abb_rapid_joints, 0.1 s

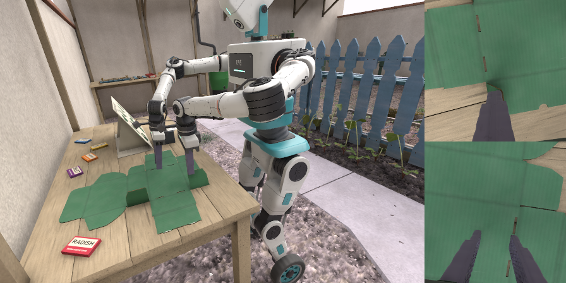R joints 90 12 -115 76 -91 63 -114, 537 -60 44, 14 -1 -99, 0 -100 1, 46. L joints 82 39 -96 106 -98 75 -113, 432 129 80, 2 -10 -100, -1 -100 10, 0. Torso joints 383. Base. Camera 572 836 510, -29 -87 -40, -93 35 -8
T_ROB_R: MoveAbsJ [90.5,12.4,-115.4,76.1,-91.2,62.8,-114.2], vmax, fine, tool0;
T_ROB_R: g_MoveTo 46.1;
T_ROB_L: MoveAbsJ [81.8,38.9,-96.4,105.9,-98.1,75.2,-112.7], vmax, fine, tool0;
T_ROB_L: g_MoveTo 0.0;
Set_torso [382.8];
Set_base [0.0,0.0,0.0];

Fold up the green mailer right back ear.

T_ROB_R: MoveAbsJ [89.9,16.7,-114.4,71.8,-88.9,63.0,-123.3], vmax, fine, tool0;
T_ROB_R: g_MoveTo 37.0;
T_ROB_L: MoveAbsJ [84.4,33.0,-96.9,100.5,-99.8,79.2,-111.8], vmax, fine, tool0;
T_ROB_L: g_MoveTo 32.0;
Set_base [-0.1,-0.1,0.0];
